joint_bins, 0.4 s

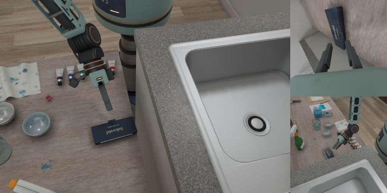R joints 13 75 26 121 -33 -40 57, 482 241 51, 40 65 -64, -41 -50 -77, 32. Torso joints 248. Camera 763 519 707, -49 -27 -83, -54 84 4

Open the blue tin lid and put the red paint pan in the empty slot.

128 128 128 128 129 128 128 103 128
